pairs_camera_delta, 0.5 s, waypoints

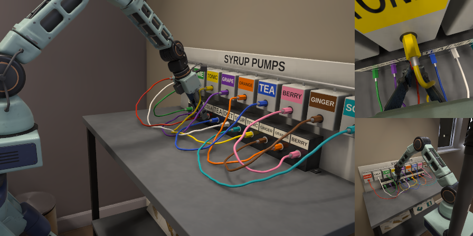R 97 -17 1209, 42 78 46, 48 24 -84, 13. Base. Camera 1221, 2 -96 -27

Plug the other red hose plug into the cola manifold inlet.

position x=+20 y=-5 z=+10 rotation rx=+0.3 ry=-0.1 rz=-0.4 grip=-13 | base forward=+0 left=+0 turn_left=+0.0
